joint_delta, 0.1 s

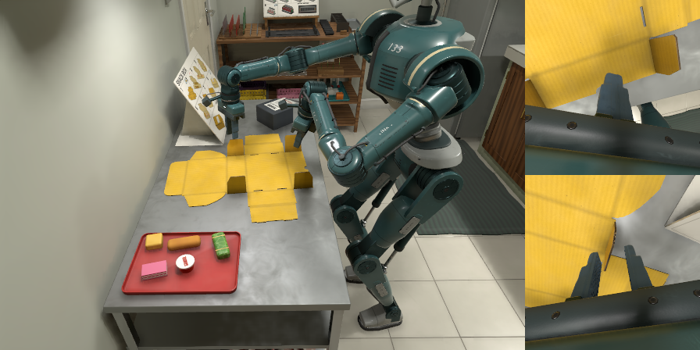R joints 71 15 -66 58 65 -92 8, 597 -114 896, 4 5 -100, 49 -87 -2, 32. L joints 55 18 -72 115 50 -97 55, 375 -18 891, 21 -17 -96, -51 -86 5, 0. Torso joints 398. Base. Camera 561 1042 1533, -5 -81 -58, -100 8 -4

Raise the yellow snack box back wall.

R503484516459503491568504 L452449476513425491634500 B500500500
